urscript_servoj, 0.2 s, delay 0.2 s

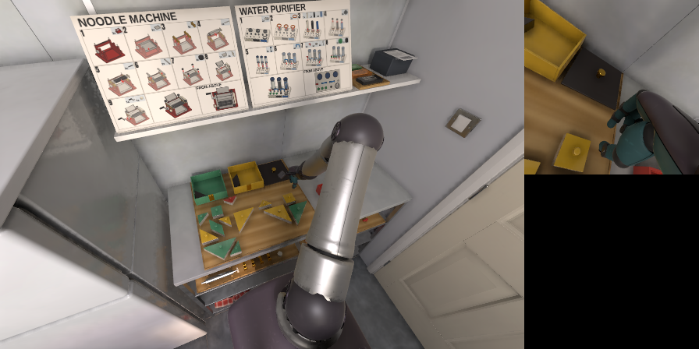R joints 40 55 14 96 -42 -4 18, 572 -236 925, -2 -1 -100, 98 -18 -2, 12, tips 15 28 124, 15 66 126, 7 43 74, -10 40 66, -21 39 59. Torso joints 812. Base. Camera 17 125 1697, 63 -23 -74, -34 -94 0
servoj([0.7024, 0.9537, 0.2450, 1.6681, -0.7361, -0.0659, 0.3089])
rq_move(224)
set_thumb([0.015, 0.028, 0.124])
set_index([0.015, 0.066, 0.126])
set_middle([0.007, 0.043, 0.074])
set_ring([-0.010, 0.040, 0.066])
set_little([-0.021, 0.039, 0.059])
set_torso([0.812])
set_base([0.000, 0.000, 0.0000])

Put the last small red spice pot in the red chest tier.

servoj([1.0301, 1.3043, 0.9886, 1.5786, -1.0259, 0.3801, -0.3328])
set_thumb([0.015, 0.027, 0.124])
set_base([0.000, 0.000, 0.0001])
